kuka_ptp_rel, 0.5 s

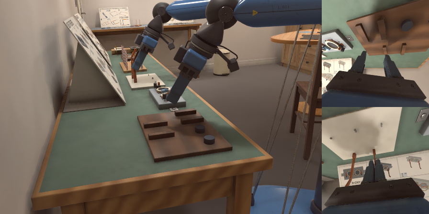R joints 19 9 77 11 -57 -22, 579 -347 75, 51 -1 -86, 1 100 0, 7. L joints -15 3 86 6 -60 -12, 540 71 83, 45 -21 -87, 43 90 0, 52. Torso joints 815. Base. Camera 723 731 302, -20 -92 -35, -97 23 -4

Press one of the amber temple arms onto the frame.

R: PTP_REL {A1 -0.52, A2 -0.98, A3 5.87, A4 -0.82, A5 -4.71, A6 1.61}
R: GRIP(0.4)
